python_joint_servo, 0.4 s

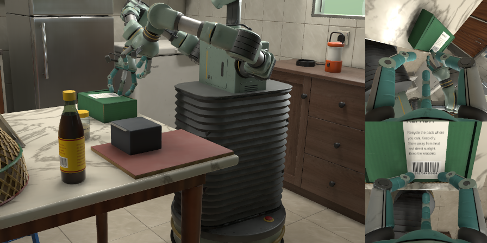R joints 126 24 -119 110 -100 74 -8, 507 -90 80, 29 3 -96, -37 -92 -14, 54, tips 0 -35 147, 30 18 147, -30 18 147. L joints 113 42 -90 90 -80 86 5, 532 116 205, 11 -60 -80, 92 -23 31, 45, tips 0 30 147, 26 -16 147, -26 -15 147. Torso joints 137. Base. Camera 1167 1528 453, -49 -83 -27, -86 50 2
right.servo_j([2.205, 0.417, -2.082, 1.917, -1.744, 1.295, -0.148])
right.gripper.move(0.054)
right.move_thumb(0.000, -0.035, 0.147)
right.move_index(0.030, 0.018, 0.147)
right.move_middle(-0.030, 0.018, 0.147)
left.servo_j([1.969, 0.740, -1.568, 1.570, -1.393, 1.502, 0.084])
left.gripper.move(0.045)
left.move_thumb(0.000, 0.030, 0.147)
left.move_index(0.026, -0.016, 0.147)
left.move_middle(-0.026, -0.015, 0.147)
torso.move(0.137)
base.move(0.000, 0.000, 0.000)

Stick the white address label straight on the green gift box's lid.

right.servo_j([2.216, 0.419, -2.077, 1.911, -1.731, 1.305, -0.165])
right.gripper.move(0.055)
right.move_middle(-0.031, 0.017, 0.147)
left.servo_j([1.976, 0.760, -1.565, 1.599, -1.392, 1.505, 0.095])
